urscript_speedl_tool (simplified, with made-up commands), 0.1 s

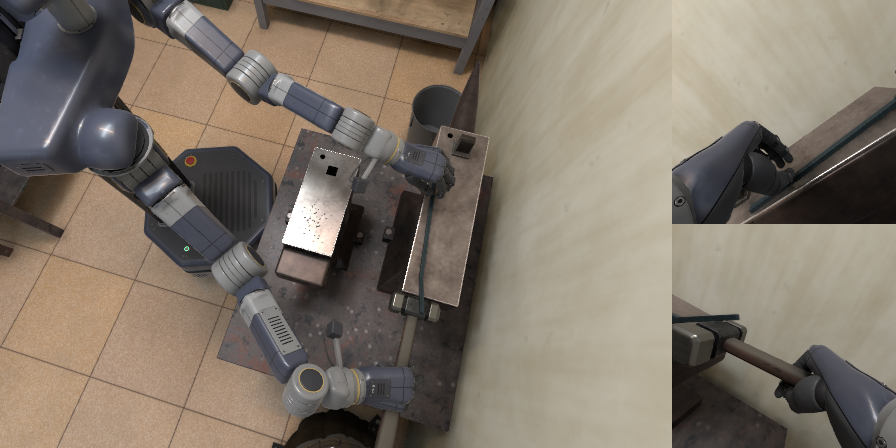R 148 840 -21, 47 86 18, 88 -45 -17, 0, tips 9 54 118, 19 40 118, 6 42 78, -10 36 69, -23 36 63. L 218 782 343, 45 88 -14, -84 47 26, 6, tips 15 -36 124, 21 -57 126, 4 -57 125, -13 -58 122, -28 -60 110. Camera 1646, 0 95 32, 100 0 0

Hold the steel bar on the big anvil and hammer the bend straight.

right: speedl(in_tool([0.000, 0.000, 0.000, 0.00, 0.00, 0.00]), a=5)
right: rq_move(254)
right: set_thumb([0.000, 0.000, 0.000])
right: set_index([0.000, 0.000, 0.000])
right: set_middle([0.000, 0.000, 0.000])
right: set_ring([0.000, 0.000, 0.000])
right: set_little([0.000, 0.000, 0.000])
left: speedl(in_tool([-0.006, 0.004, -0.005, 0.00, 0.00, 0.00]), a=5)
left: rq_move(239)
left: set_thumb([0.000, 0.000, 0.000])
left: set_index([0.000, 0.000, 0.000])
left: set_middle([0.000, 0.000, 0.000])
left: set_ring([0.000, 0.000, 0.000])
left: set_little([0.000, 0.000, 0.000])
